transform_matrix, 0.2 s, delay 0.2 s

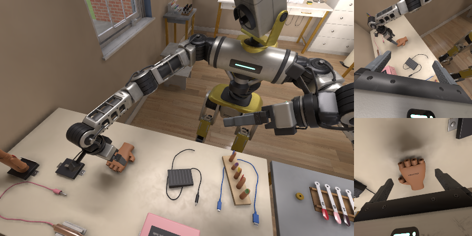R 573 -347 882, -19 -3 -98, 12 -99 0, 110. L 402 48 1161, -2 -78 -62, -82 37 -44, 110. Base. Camera 725 33 1471, -59 -31 -74, -47 88 1
right matrix: 0.974 0.120 -0.190 0.573 0.118 -0.993 -0.025 -0.347 -0.191 0.002 -0.982 0.882; gripper: 0.110
left matrix: -0.570 -0.822 -0.018 0.402 -0.506 0.367 -0.781 0.048 0.648 -0.436 -0.625 1.161; gripper: 0.110
base: 0.000 0.000 0.000

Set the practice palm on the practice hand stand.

right matrix: 0.973 0.129 -0.190 0.565 0.128 -0.992 -0.019 -0.348 -0.191 -0.006 -0.982 0.827
left matrix: -0.569 -0.822 -0.018 0.403 -0.506 0.367 -0.780 0.048 0.648 -0.435 -0.625 1.161
